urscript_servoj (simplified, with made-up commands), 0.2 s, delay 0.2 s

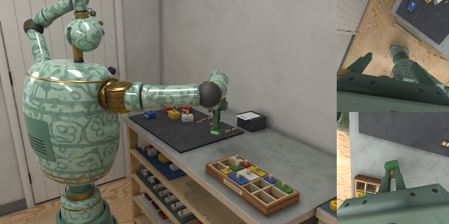R joints 104 61 -100 91 125 -103 -37, 504 -386 141, 1 -1 -100, 99 16 0, 13. L joints 168 51 -105 110 -94 142 -173, 287 240 485, 10 0 -100, 0 -100 1, 110. Torso joints 335. Base. Camera -637 -1042 680, 72 60 -34, 63 -77 -1
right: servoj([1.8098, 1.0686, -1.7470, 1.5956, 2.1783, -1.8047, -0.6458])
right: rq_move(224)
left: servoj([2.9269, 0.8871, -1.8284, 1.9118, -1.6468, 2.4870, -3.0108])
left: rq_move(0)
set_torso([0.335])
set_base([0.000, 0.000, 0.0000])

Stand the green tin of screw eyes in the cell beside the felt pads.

right: servoj([1.8254, 1.3724, -1.7365, 1.7168, 2.1813, -1.8651, -0.6413])
right: rq_move(255)
left: servoj([2.9275, 0.8869, -1.8287, 1.9123, -1.6477, 2.4873, -3.0112])
set_base([0.000, 0.000, -0.0002])
